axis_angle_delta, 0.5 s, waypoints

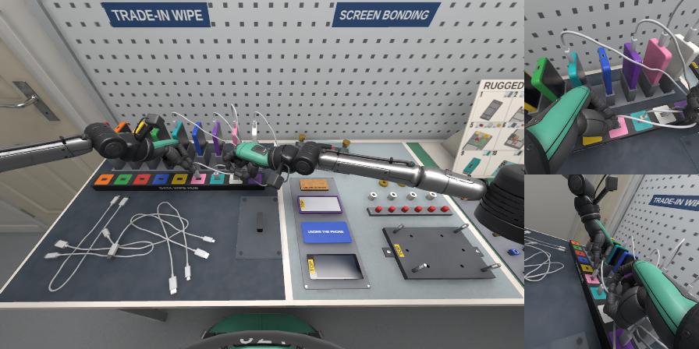R 486 81 89, 9 52 -85, 51 71 48, 0, tips 19 39 106, 21 51 108, 6 45 63, -10 43 56, -22 42 51. L 517 210 77, -7 -51 -86, -99 -9 14, 0, tips 14 -43 125, 16 -52 126, 6 -44 66, -10 -41 59, -22 -40 54. Base. Head 0 43. Camera 117 0 490, 67 0 -74, 0 -100 0

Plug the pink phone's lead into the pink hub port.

right thumb: -0.1 0.7 -0.3; index: -0.1 -0.5 -0.3; middle: 0.0 0.0 0.1; ring: 0.0 0.0 0.0; little: 0.0 0.0 0.0
left position: 0.0 0.0 -0.5; thumb: 0.2 -0.8 -0.3; index: 0.1 0.8 -0.3; middle: 0.0 0.0 -0.1; ring: 0.0 0.0 0.0; little: 0.0 0.0 0.0
base: 0.0 0.0 0.0
